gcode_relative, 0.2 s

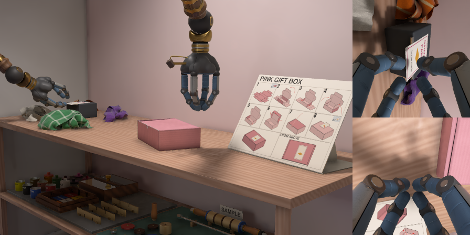R 740 -357 169, 0 0 -100, 83 55 0, 14, tips 0 -17 179, 16 0 179, 0 17 179, -16 0 179. L 626 638 99, 87 16 -47, 20 76 62, 33, tips 0 26 179, 27 0 179, 0 -27 179, -26 0 178. Base. Camera -233 -1665 373, 55 82 -15, 83 -56 0

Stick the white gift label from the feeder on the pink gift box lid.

T1 G91 G1 X0.7 Y0.1 Z-0.6 A0.0 B0.0 C0.0 S14.5
T2 G91 G1 X16.7 Y2.9 Z-12.2 A0.3 B-0.3 C0.5 S26.8
T2 M100 (thumb) 0.0 -4.4 0.6
T2 M100 (index) -3.8 0.0 -0.1
T2 M100 (middle) 0.0 4.5 0.6
T2 M100 (ring) 3.0 0.0 0.1
